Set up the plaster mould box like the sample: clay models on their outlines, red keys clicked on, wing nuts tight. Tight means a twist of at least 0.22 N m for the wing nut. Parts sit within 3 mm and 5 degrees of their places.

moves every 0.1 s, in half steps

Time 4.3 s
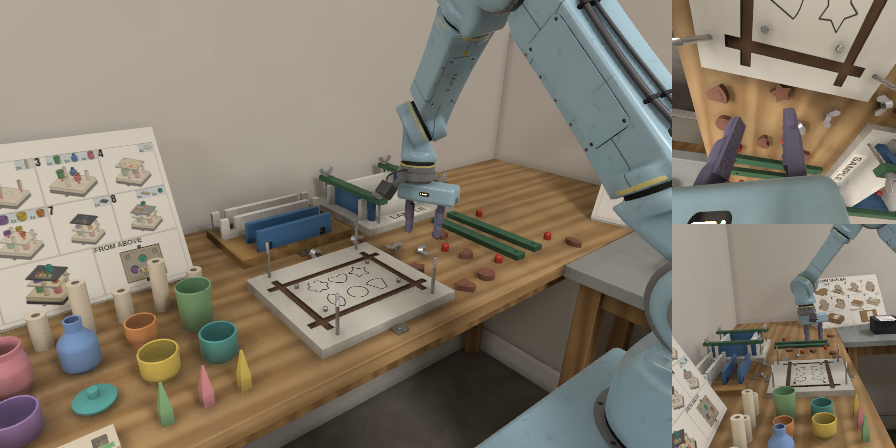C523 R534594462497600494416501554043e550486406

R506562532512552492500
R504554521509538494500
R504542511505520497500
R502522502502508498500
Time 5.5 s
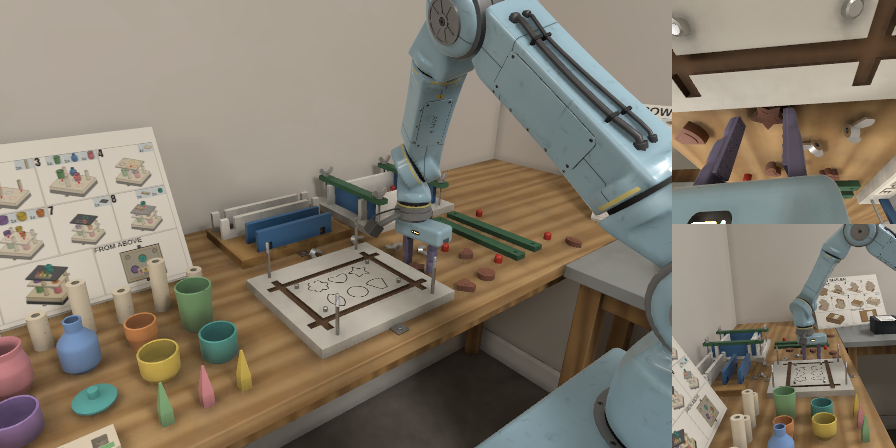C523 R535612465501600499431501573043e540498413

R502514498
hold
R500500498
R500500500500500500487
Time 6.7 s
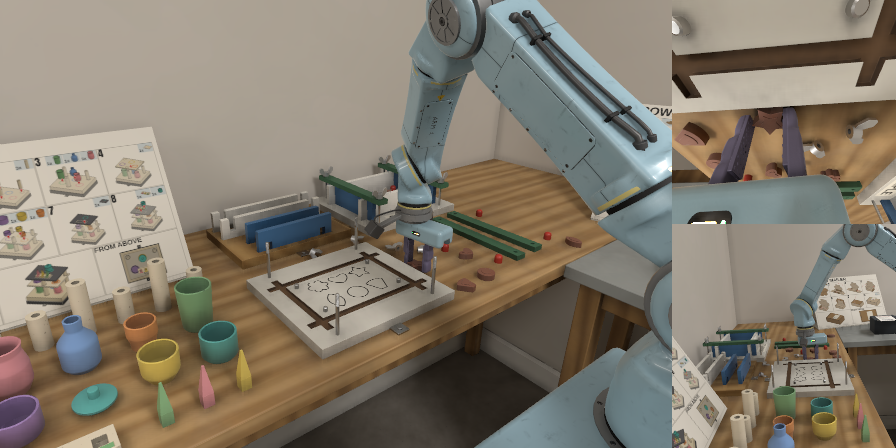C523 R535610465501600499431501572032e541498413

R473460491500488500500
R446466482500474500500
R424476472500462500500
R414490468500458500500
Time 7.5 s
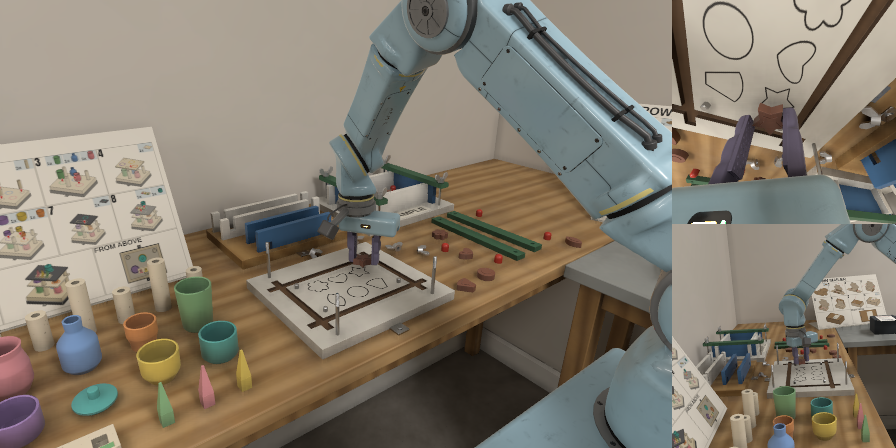C523 R507605455501600500406501533032e532496403

R487508496500492502500
hold
R500500500
hold
R500502500
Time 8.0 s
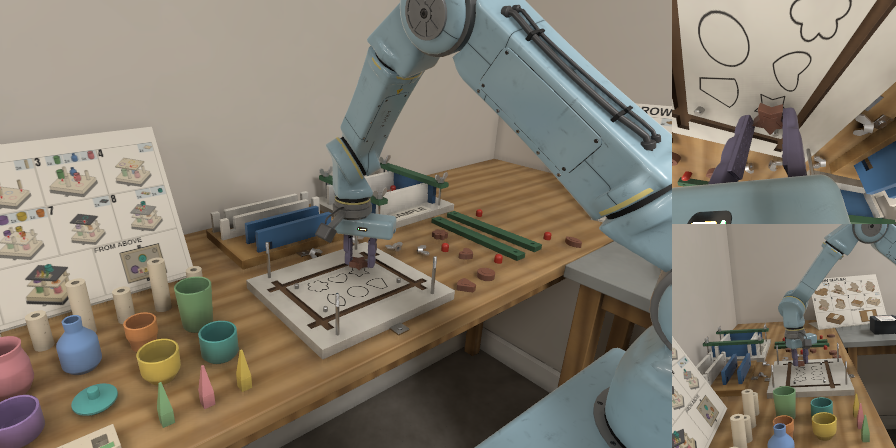C523 R505605455500600499405500531032e532497403

R502510502500502500500
R502516502
R502516502
R500512500
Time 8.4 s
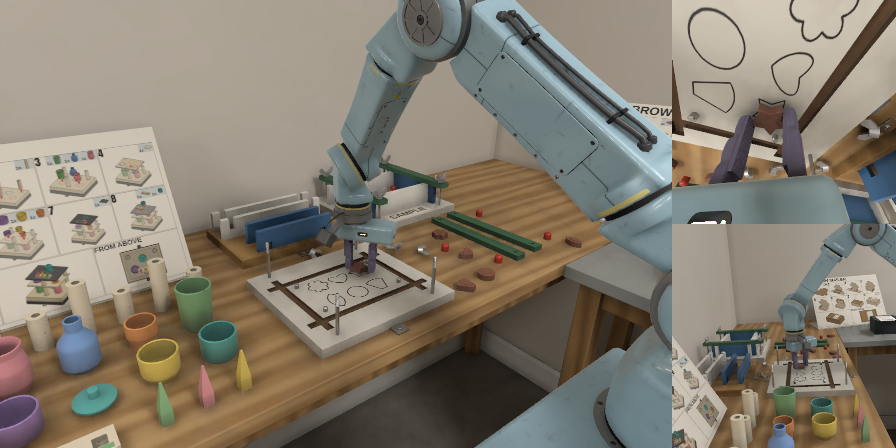C523 R506608455500600499405500532032e531498404

R500506500
hold
hold
R500502500500502500510
R500502500500502500506
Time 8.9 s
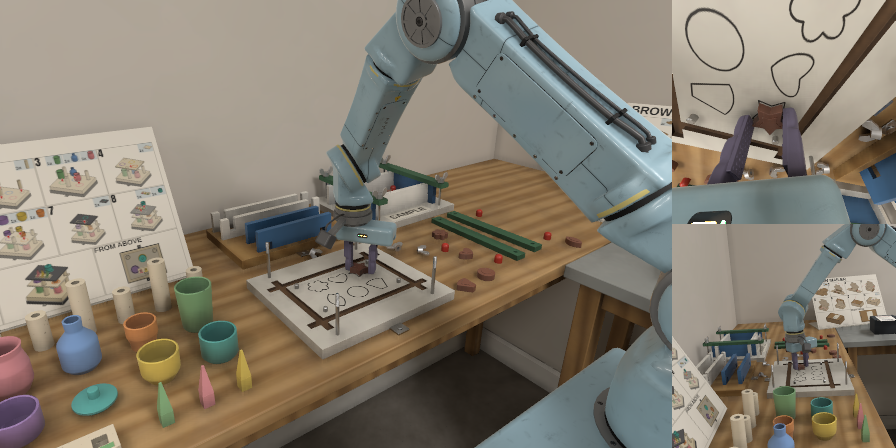C523 R506609455500600499405501532036e531499405

R500500500
hold
R500492500
R498482500
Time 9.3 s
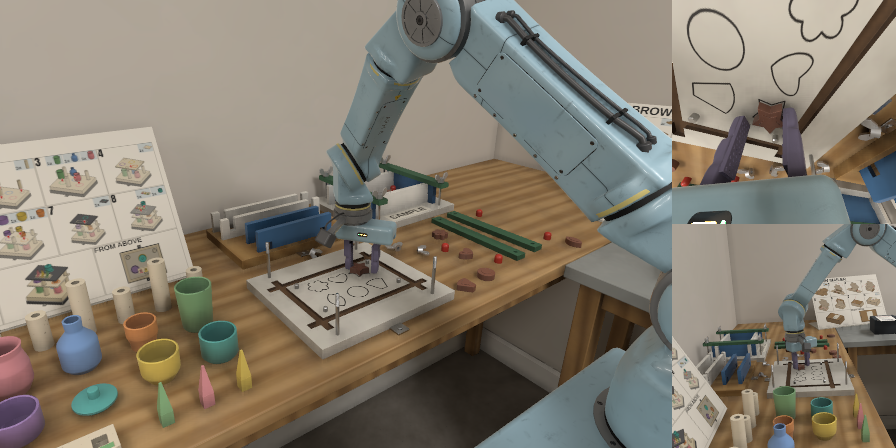C523 R506608455500600499405500532038e531498404

R514474501
R544470504
R576476506500504500505
R599488506500506500500
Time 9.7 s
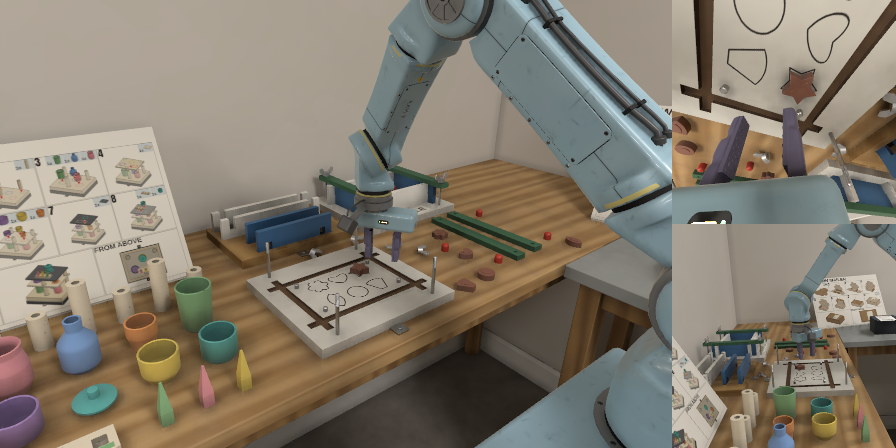C523 R518602456500600500406500534042e537492404

R608496508500506498500
R610498508
R613498506500504500500
R611498506500506500500
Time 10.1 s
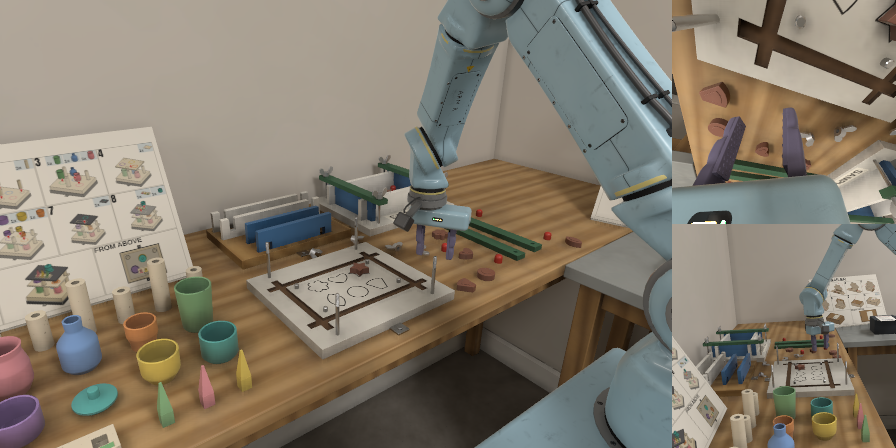C523 R542602457500600500407500538043e550487407

R610498508500506500500
R606498507500506498500
R590504506
R555516502500502500500
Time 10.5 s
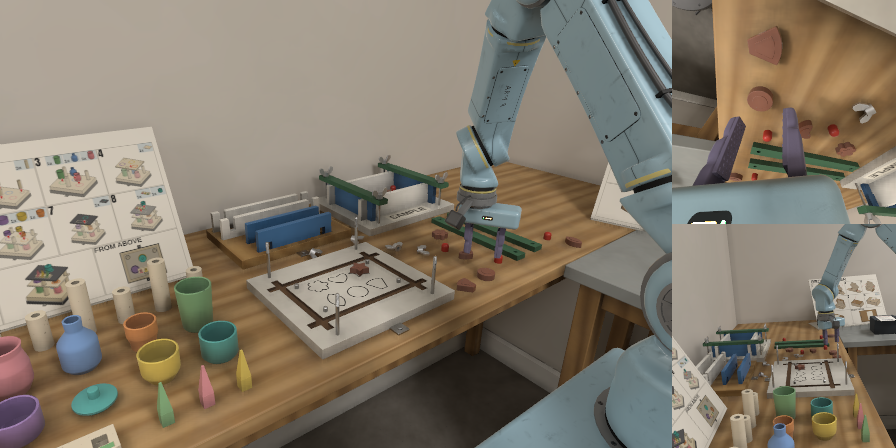C523 R562602458501600500409501540043e562484411

R526518501500502500500
R510508500
R502502500
hold
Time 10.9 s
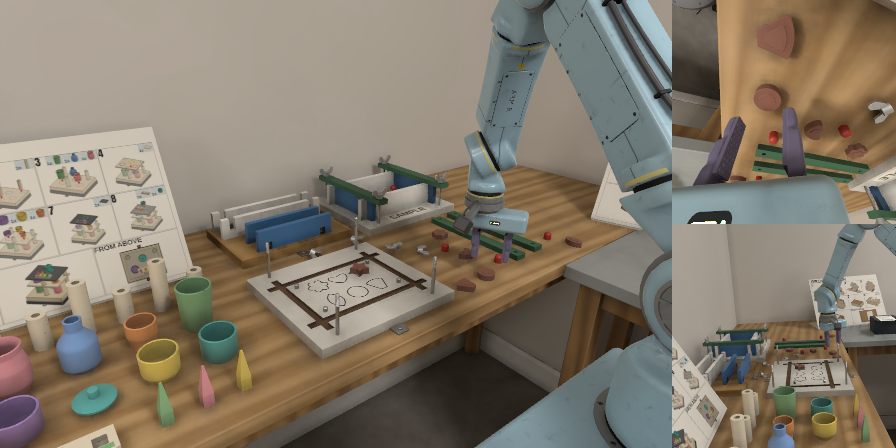C523 R566604459501600500409501541043e564485413

hold
R498514498
R498530498
R500536498
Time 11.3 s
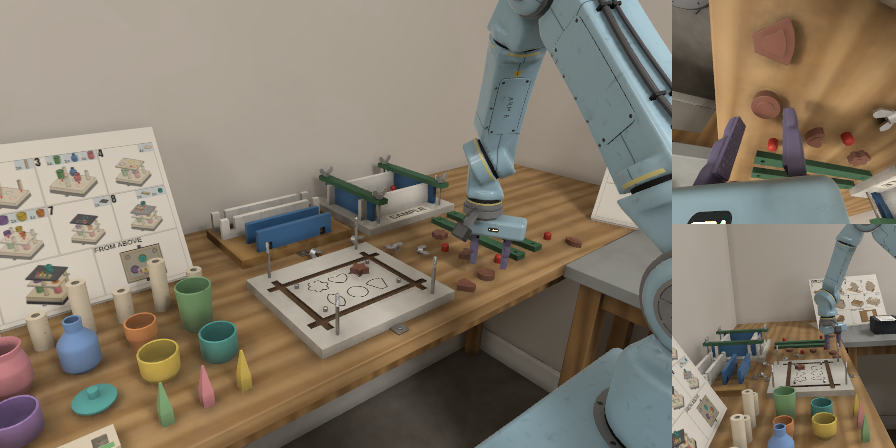C523 R565609458501600500409501541043e564487415

R502534498
R502524498
R502514498
R502506498
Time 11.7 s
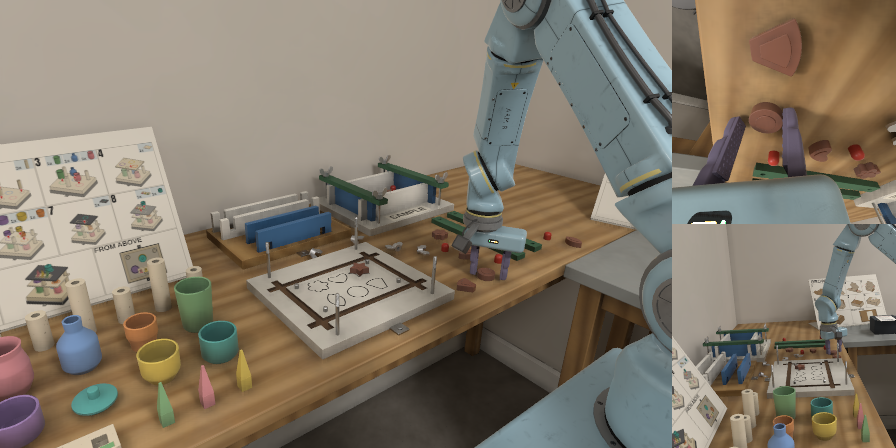C523 R566613458501600500409501541043e564490419

hold
hold
R500500500500500500487
hold
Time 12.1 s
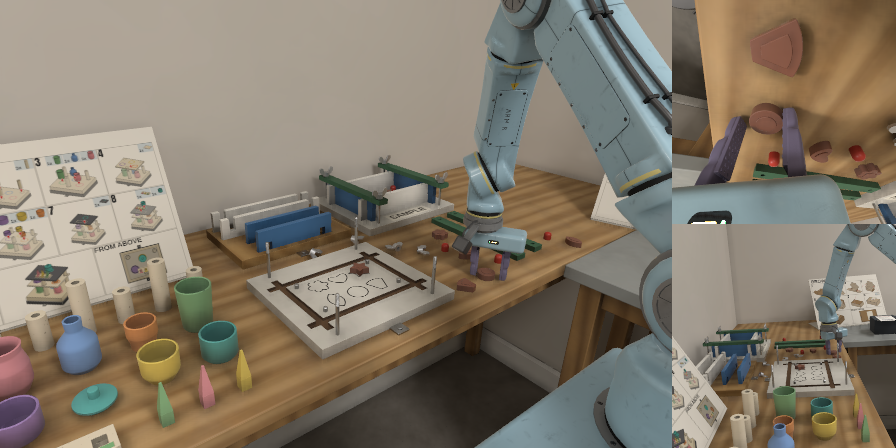C523 R566613458501600500409501541037e564490419

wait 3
R500500500500500500497
hold
hold
R500476500
R494454497
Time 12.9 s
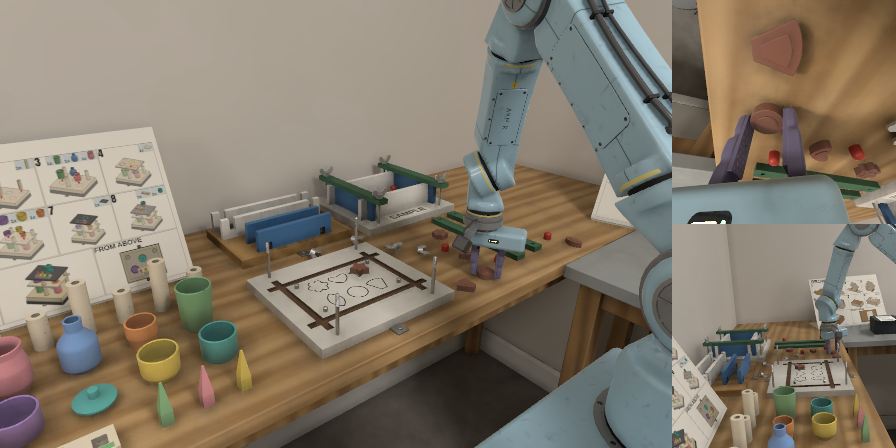C523 R566613458501600500409501541032e564489418

R464450487
R429462477
R404478468
R395494464
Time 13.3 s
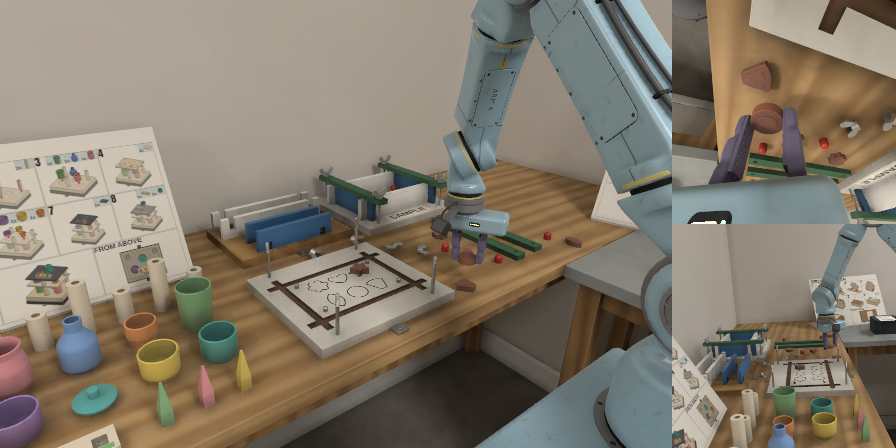C523 R552603453501600500409501541032e556484408

R389502463
R389502461
R391502462
R389502463
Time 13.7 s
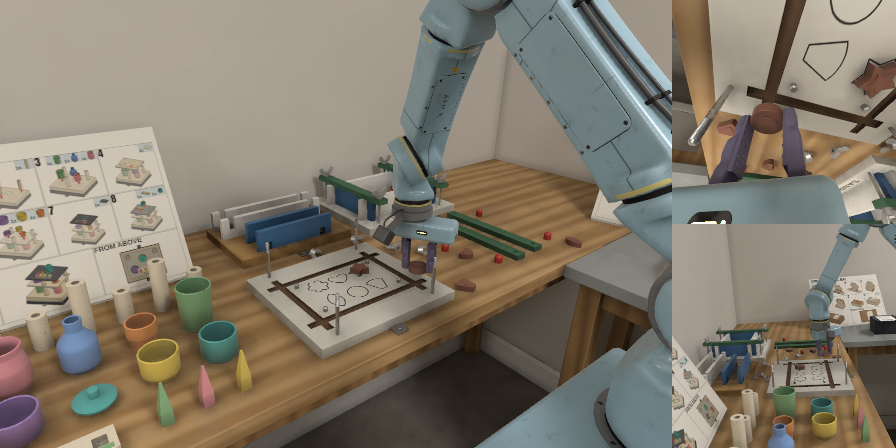C523 R528603445501600500409501541032e542486399

R393502462
R397504465500498502500
R425510474
R456514484
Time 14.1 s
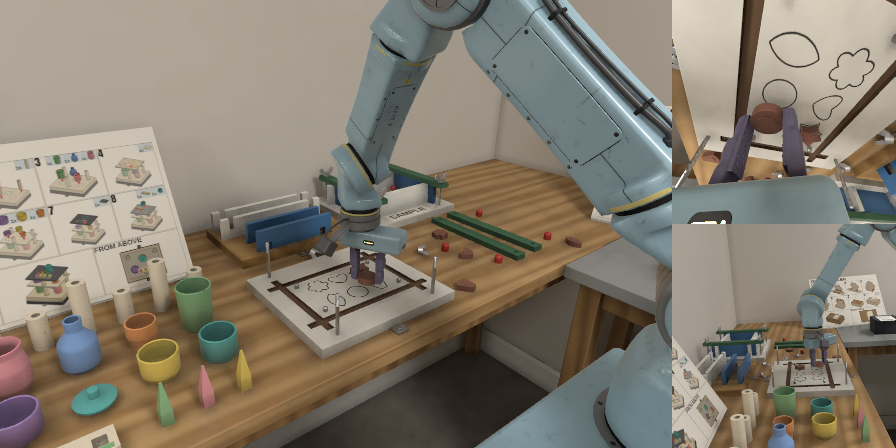C523 R507604438501600500409501541032e531490392

R479510494
hold
hold
hold
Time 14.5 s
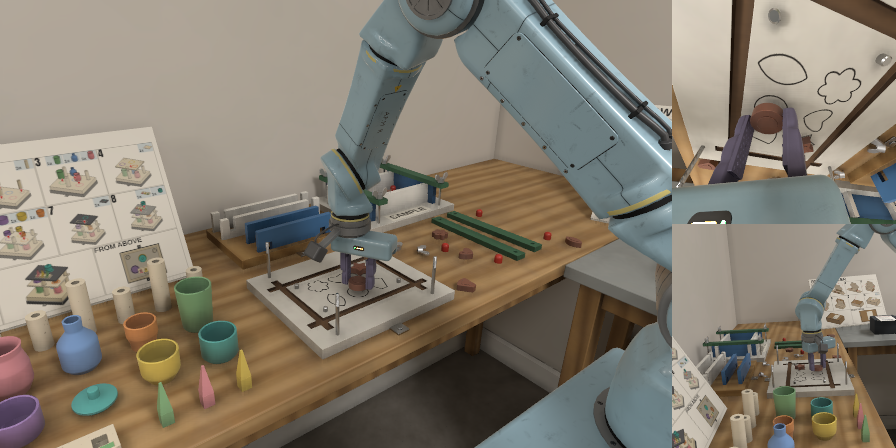C523 R504606437500600500409500541032e529491392

R500508502
R499514504
R499514504
R500510500
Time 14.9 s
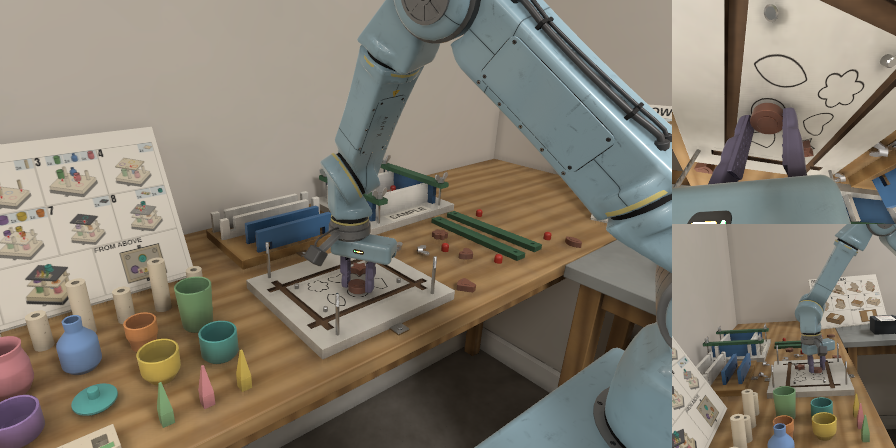C523 R504608438500600500409500541032e528493393

R500506500
hold
hold
hold
R500500500500500500506
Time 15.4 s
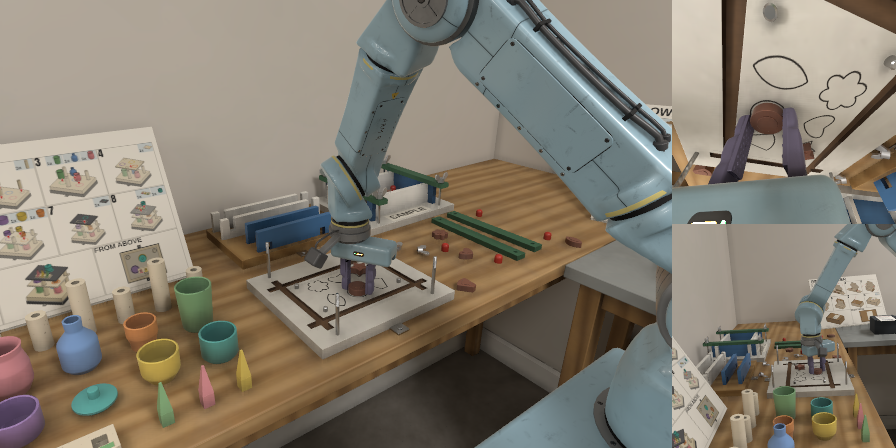C523 R504609438500600500409500541032e528493394

hold
hold
hold
R500494500
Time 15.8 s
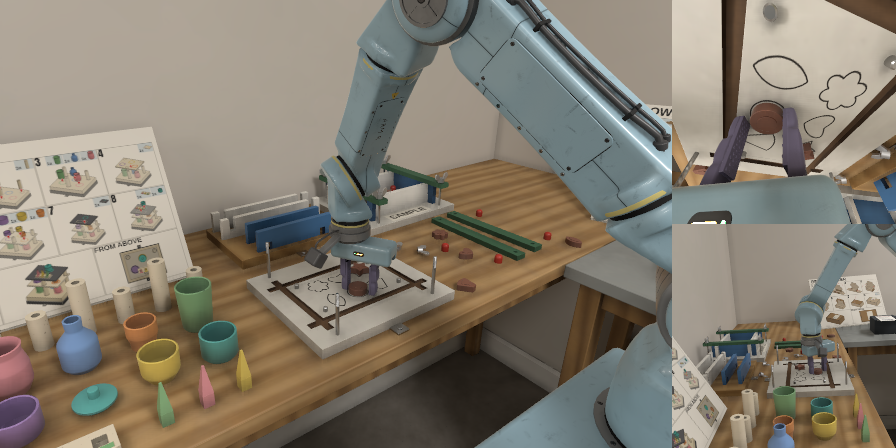C523 R504609438500600500409500541038e528493394

R498482500
R510472510500502500500
R536470527500504500500
R563476546500506500497
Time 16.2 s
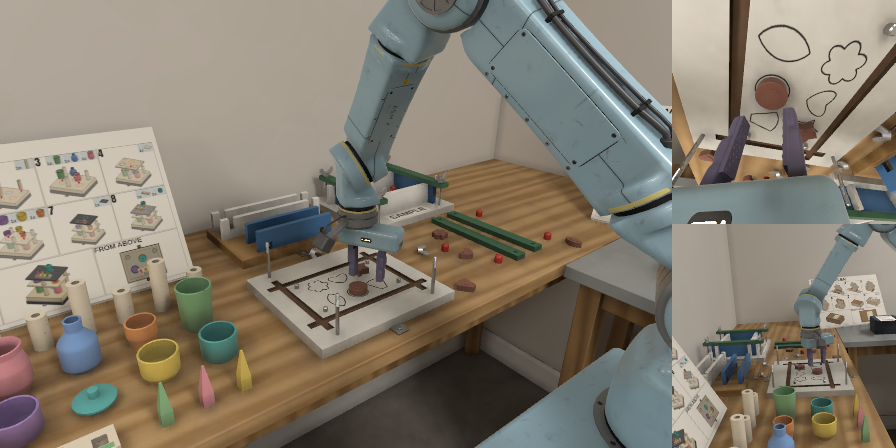C523 R509603442500600500409500542038e531490393

R581488560500508500500
R590498565500510500500
R592500566500510500500
R592498566500510500500
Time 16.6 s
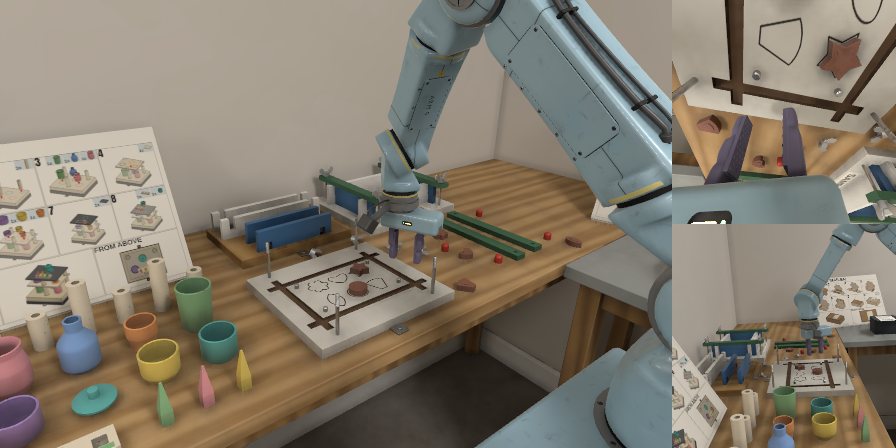C523 R529602456500600500413500549035e541489403

R590498565500510500500
R592498566500510500500
R593498568500508498500
R592498566500508498500
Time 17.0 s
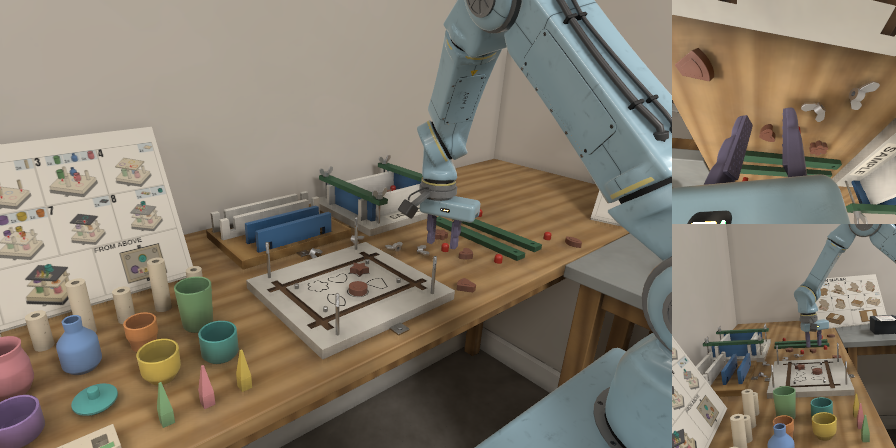C523 R549601470501600500416501555035e551491413

R588498565500510500500
R570504551500508500500
R546516535500506500500
R523520516
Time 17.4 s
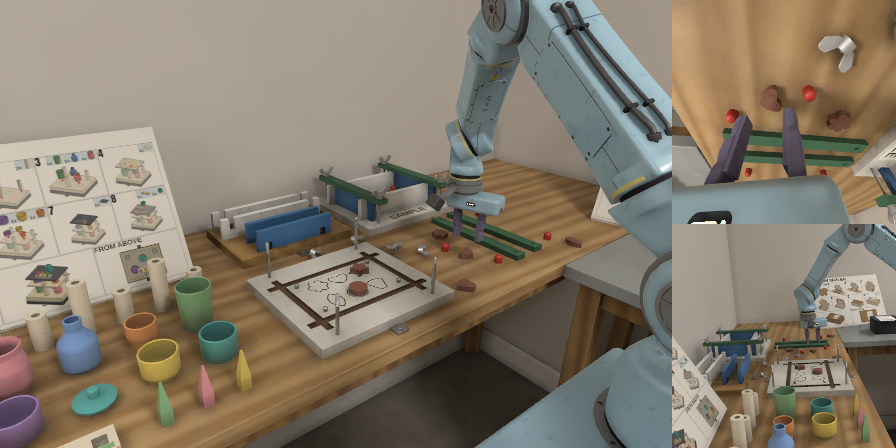C523 R562604480500600499419501559035e559495422

hold
hold
R498500500
hold
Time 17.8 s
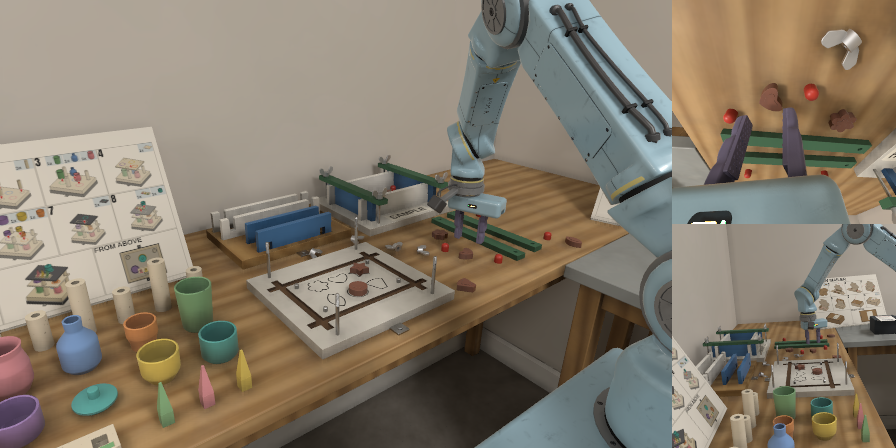C523 R563604480500600500419501559035e560495423

R500508500
R500520498
R501530496500502500500
R501534496
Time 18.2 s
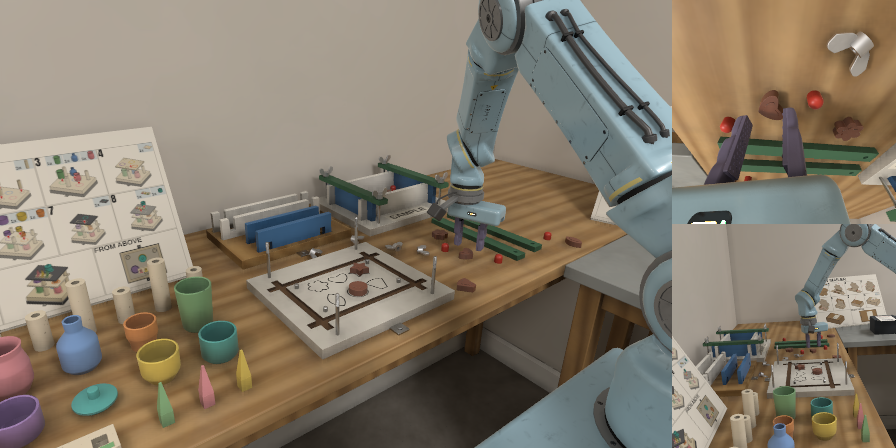C523 R563609480501600500420501560035e559497424

R501530496
R502520498
R504508499
hold
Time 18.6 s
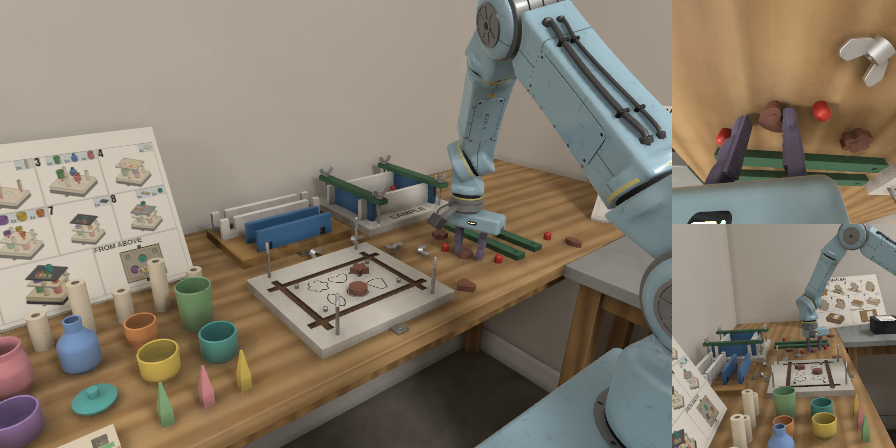C523 R564613479500600500420501560035e559500426

hold
R500500500500500500487
hold
hold
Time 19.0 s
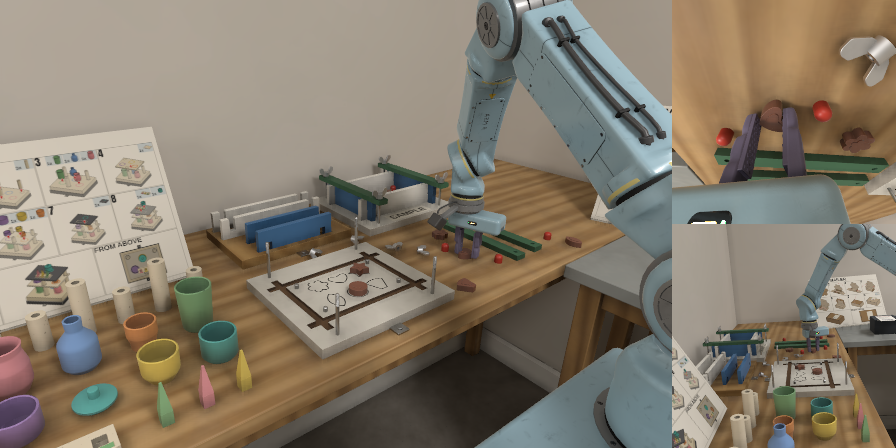C523 R564613479500600500420501560024e559500426

hold
hold
R500500500500500500497
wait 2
R498482500
R491464496
R459466480500506500500
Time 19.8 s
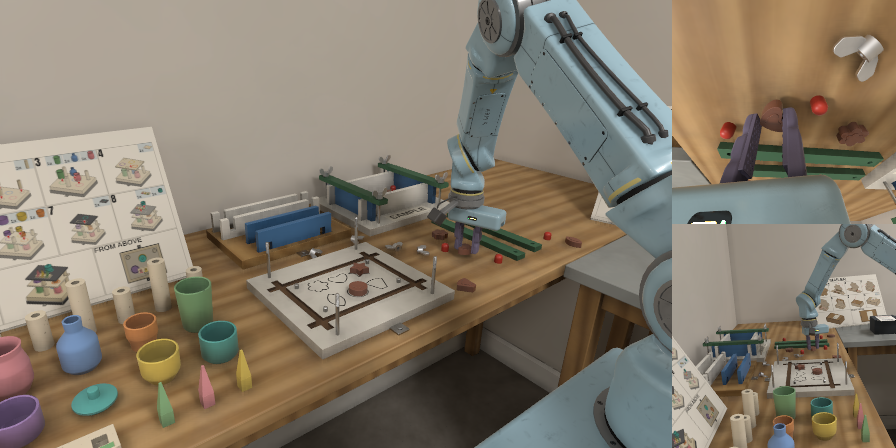C523 R563609479500600500420500560024e559497424

R423480464500510500500
R404488456500512500500
R407490454500514500500
R403492454500514500500
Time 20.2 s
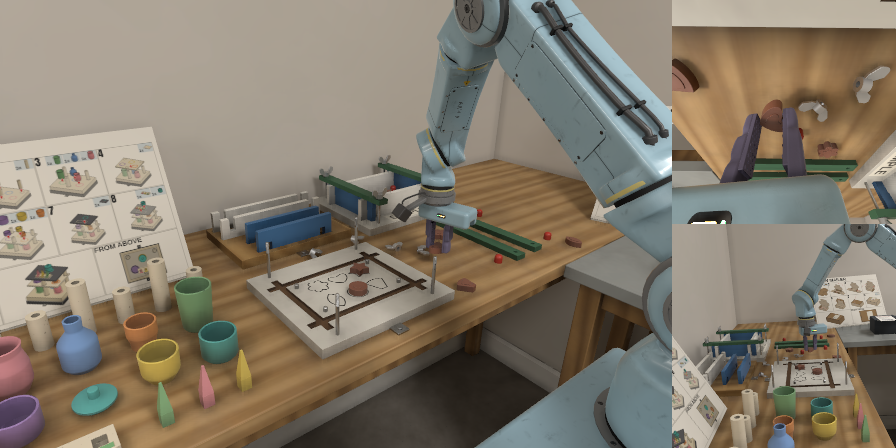C523 R547606472500600500425500566024e547494415

R405490454500512500500
R403490454498512500500
R403490454498512500500
R402492456500512500500
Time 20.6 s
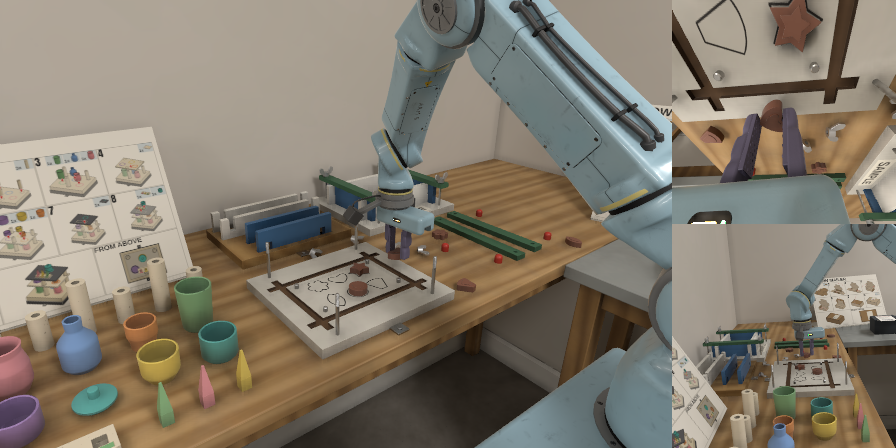C523 R523603460501600499433501574024e535494404

R402492456500514500500
R406494456500514500500
R412496457500510500500
R442510471500508500500
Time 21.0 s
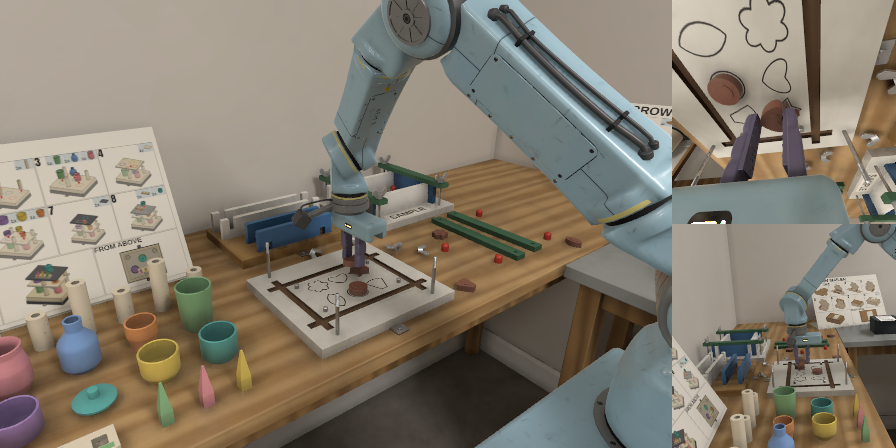C523 R502602451501600500440501580024e524497394

R470526486
R491522496
hold
hold
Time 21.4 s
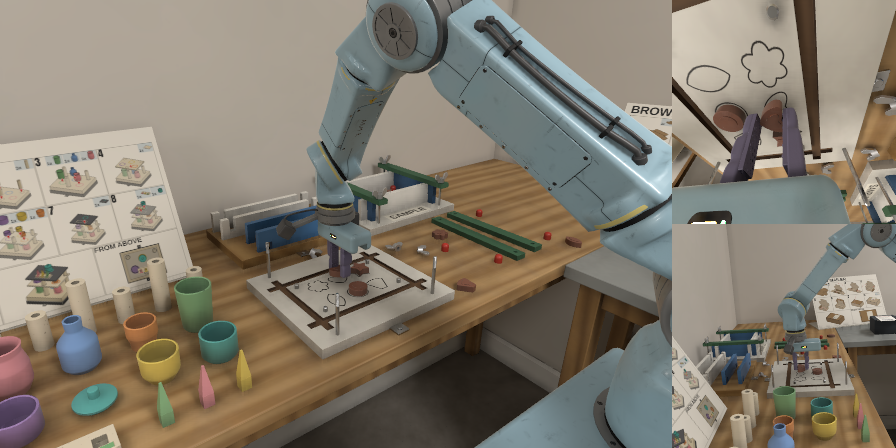C523 R498605449501600500441501581024e521499393

hold
R499508504500502500500
R499516506500506500500
R499516506
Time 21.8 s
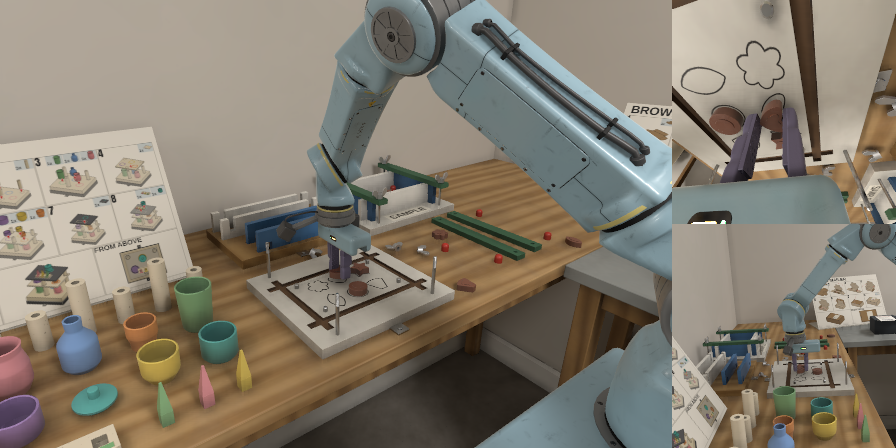C523 R498607449501600500443501582024e521501394

R500510502
hold
hold
R500502500500500500506
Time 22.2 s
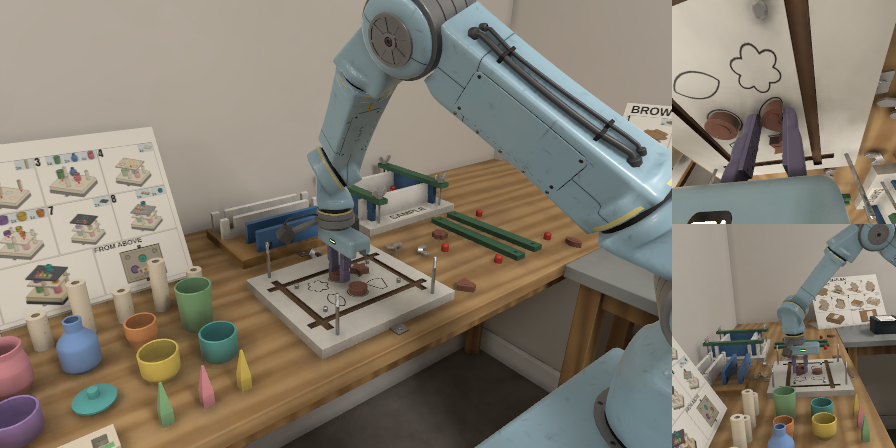C523 R498608450501600500444501583024e520501394

hold
hold
hold
R502498500
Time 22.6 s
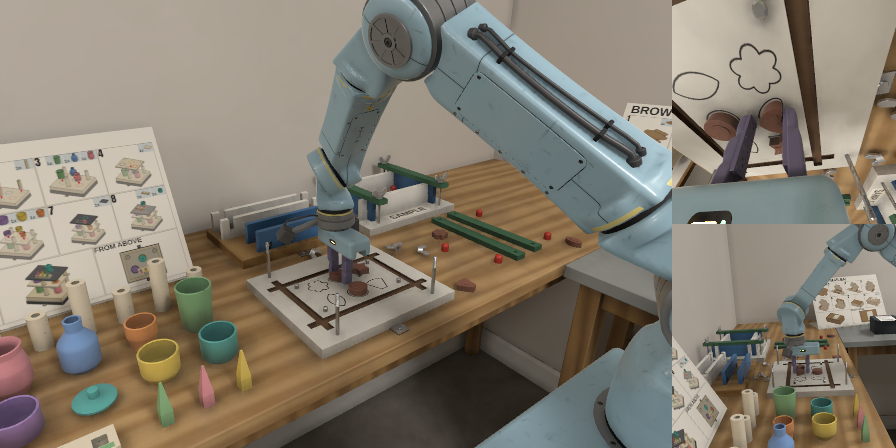C523 R498608450501600500444501583030e520502395

R500488500
R504478501
R524470500497496504500
R553470502494492509512
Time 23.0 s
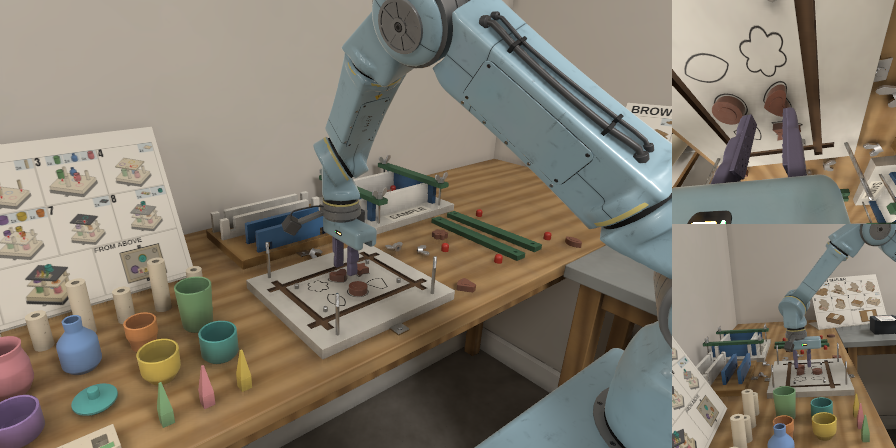C523 R502603450499600498442501581030e523498394

R581480501492488513500
R596492497489484514500
R604496499487484514500
R606496499487484514500
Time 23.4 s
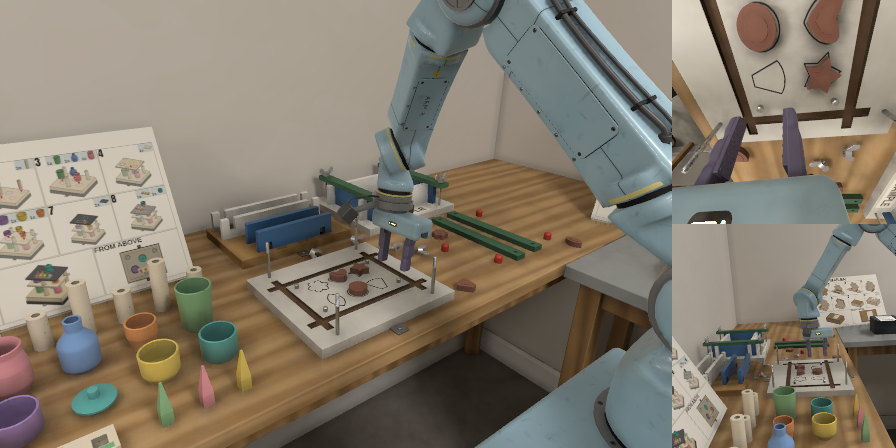C523 R523601449489599489433500574042e541489403

R606498499487484514500
R608496499488482512500
R604496499486482512500
R596498499486486512500
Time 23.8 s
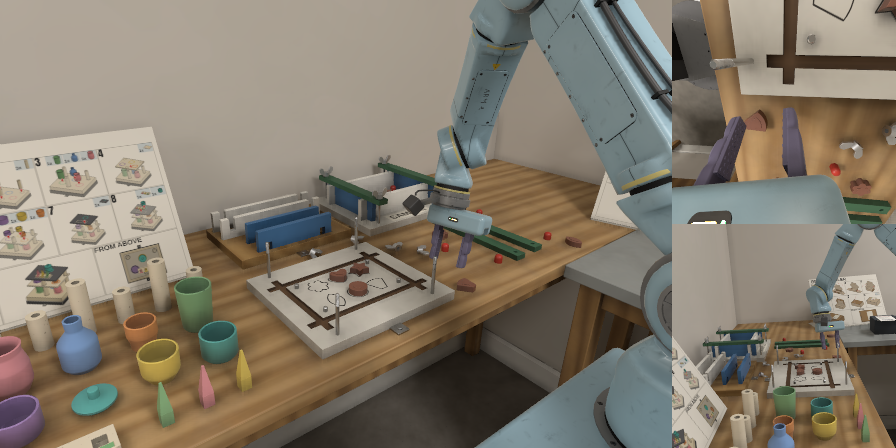C523 R546601449481596478424500565042e559486412

R567510500490490508500
R539520499495494503500
R514516499
hold
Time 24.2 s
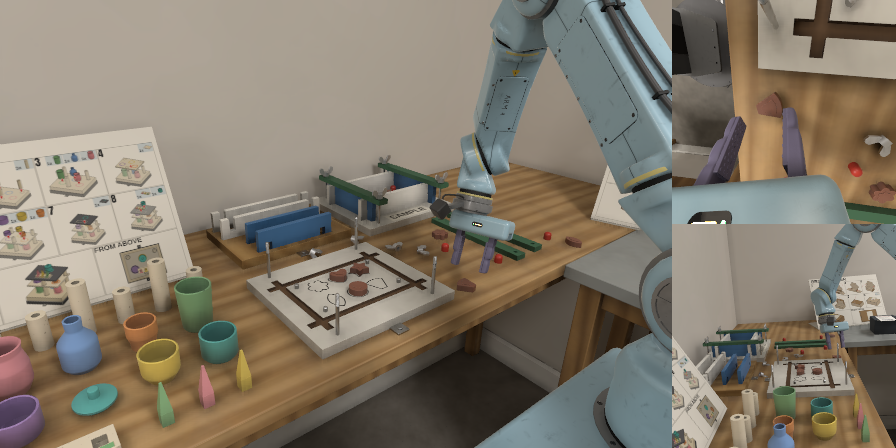C523 R554604449479594474422500562042e566487417

R500500500500500500500
hold
R500502500
R500514498
R500528498500498500500
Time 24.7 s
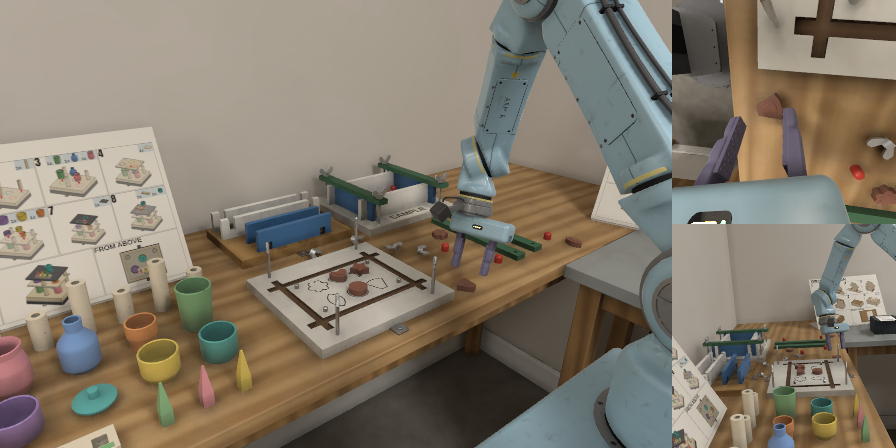C523 R554605449479594474422500562042e566488418

R502536498
R502536498
R502526498
R503514496
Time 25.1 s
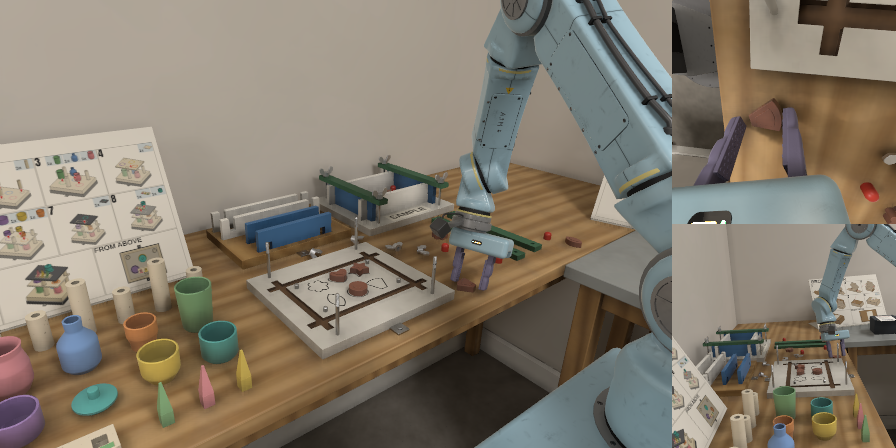C523 R554612448480594473421500561042e565492422

hold
R500502500
R500502500500500500487
R500500500
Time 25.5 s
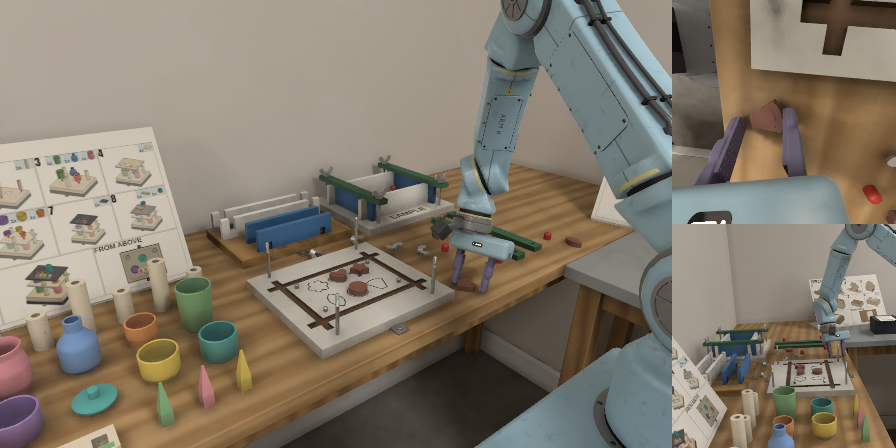C523 R555613448480594473421500561039e566493423

hold
hold
R500500500500500500497
hold
hold
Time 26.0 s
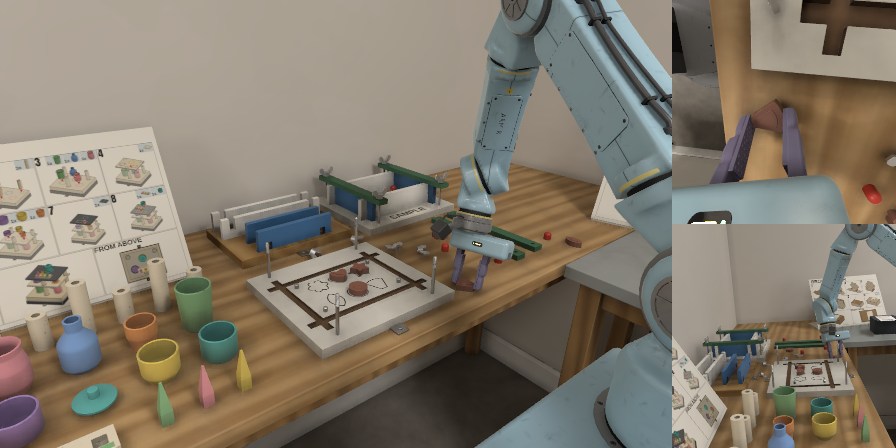C523 R555613448480594473421500561031e566493422

R500476500
R492456499
R456456496500508500500
R416468495498518500500
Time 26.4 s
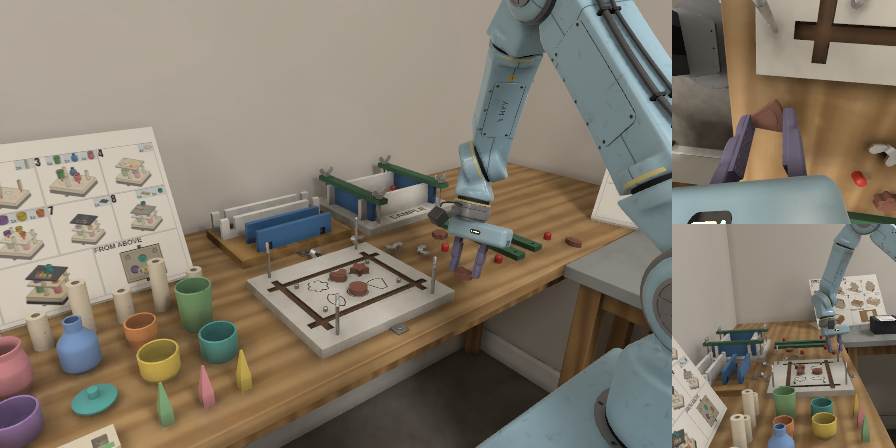C523 R551606448479594474423500563031e564488417

R392478492498522500500
R386484491500524500500
R387488494500524500500
R394492493500522502500
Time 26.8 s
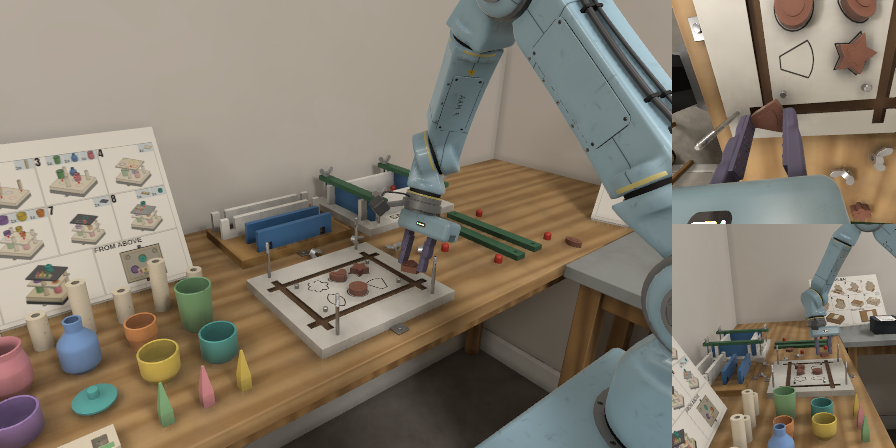C523 R526602446475594478435501576031e552488410

R422510494500516502500
R458526496500510500500
R486520501
R496508499
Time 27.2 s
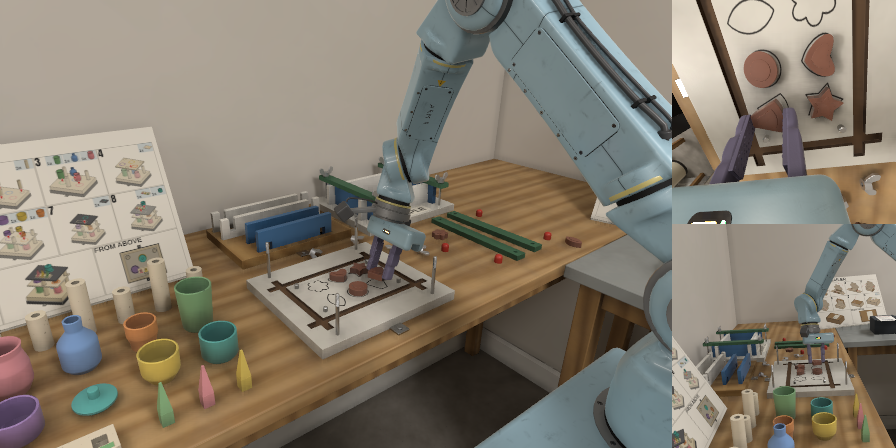C523 R515605445473594480442501581031e545491410

hold
R502500500
hold
hold
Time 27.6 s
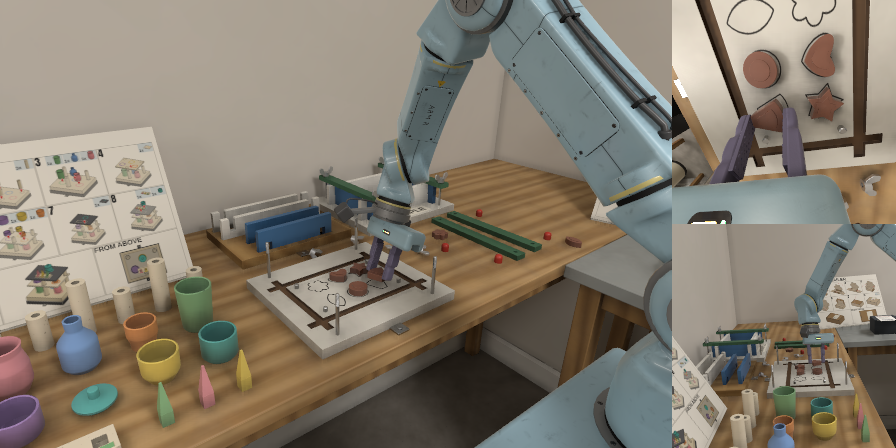C523 R515605445473594480442501581031e545491410

R500508502
R499518504
R499516504
R502510502
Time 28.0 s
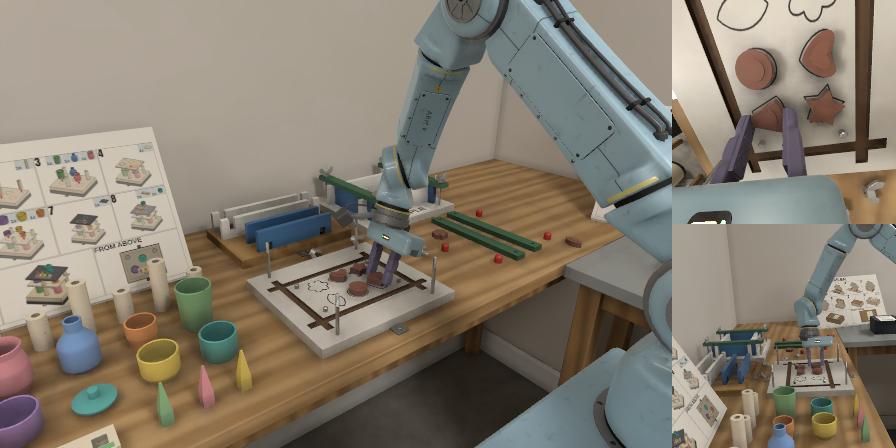C523 R515608446473594480442501581031e545493411

R502506500
hold
hold
R500500500500500500506
hold
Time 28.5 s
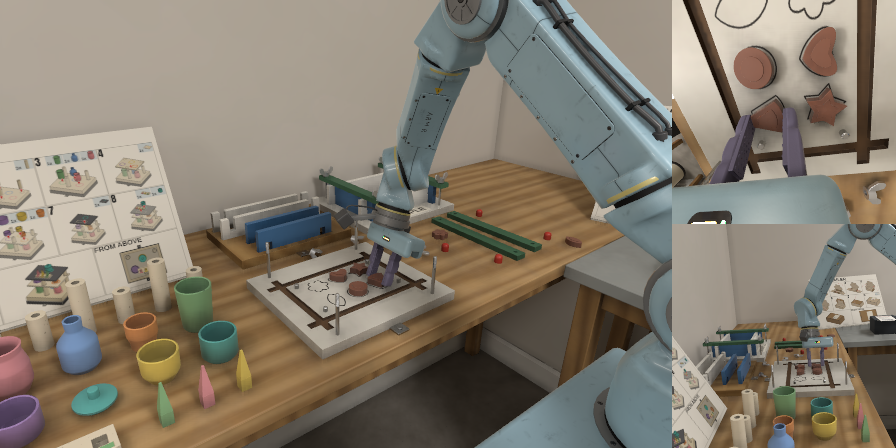C523 R515608446473594480442501581031e545493412

hold
hold
R498498500
R498488500
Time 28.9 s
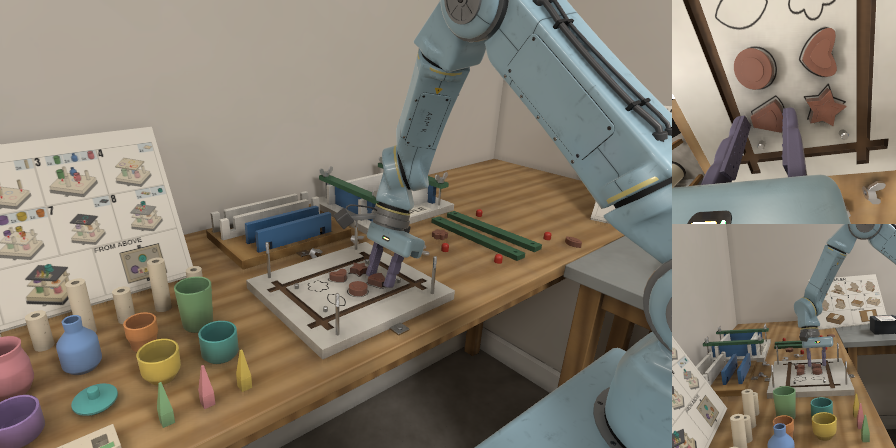C523 R515608446473594480442501581037e545493412

R501478504
R516472525502498498500
R531474550505496495505
R546484573508494491500
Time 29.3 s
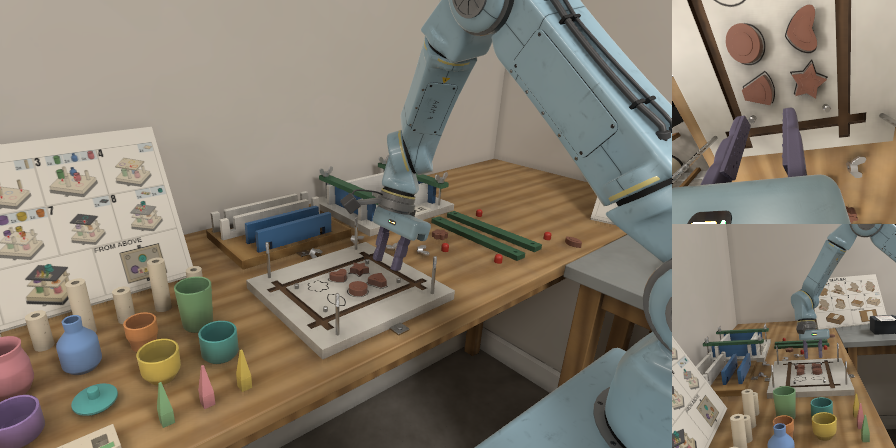C523 R519602454476595482440500580040e546492411

R555494587510494488500
R558500592510492488500
R560500594510492488500
R560500594510494488500
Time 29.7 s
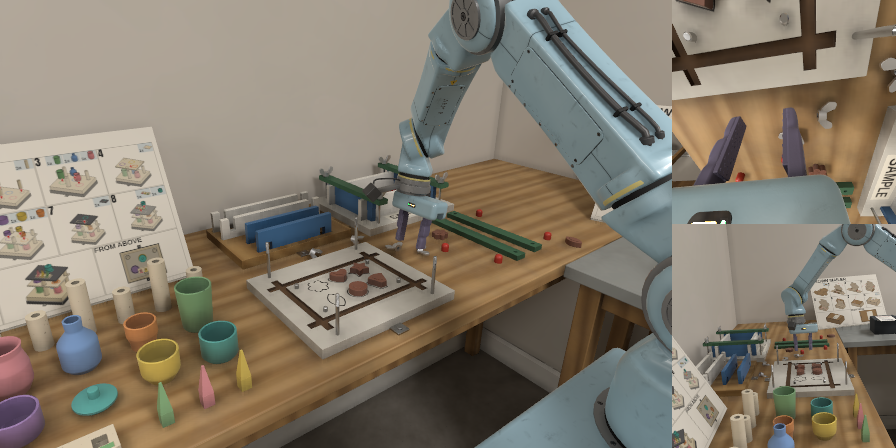C523 R531602472485598487436500577042e549497418

R558500594510492488500
R562500595512492488500
R560500592512492490500
R558500592512494490500
